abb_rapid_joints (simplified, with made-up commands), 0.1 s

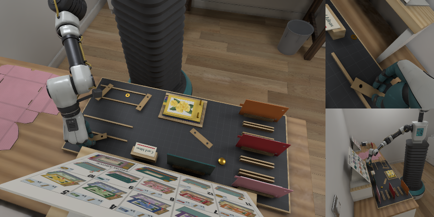R joints 2 58 57 56 -45 17, 336 -719 34, -5 12 -99, 75 -66 -12, 9, tips 15 34 124, 24 58 126, 7 59 125, -10 40 59, -21 40 53. Torso joints 428. Base. Camera 752 -765 725, -37 39 -85, 76 65 -3
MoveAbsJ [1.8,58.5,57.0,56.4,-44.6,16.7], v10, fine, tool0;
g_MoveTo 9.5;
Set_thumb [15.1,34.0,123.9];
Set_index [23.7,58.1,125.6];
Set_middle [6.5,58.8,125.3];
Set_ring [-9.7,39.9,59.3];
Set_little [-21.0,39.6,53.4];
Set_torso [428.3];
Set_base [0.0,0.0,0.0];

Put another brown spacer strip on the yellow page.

MoveAbsJ [1.2,58.9,57.6,56.8,-44.5,17.2], v30, fine, tool0;
g_MoveTo 0.0;
Set_thumb [16.0,39.6,122.3];
Set_index [23.5,55.2,124.2];
Set_middle [6.3,55.7,124.1];
Set_ring [-9.7,40.9,57.6];
Set_little [-20.5,40.0,52.9];
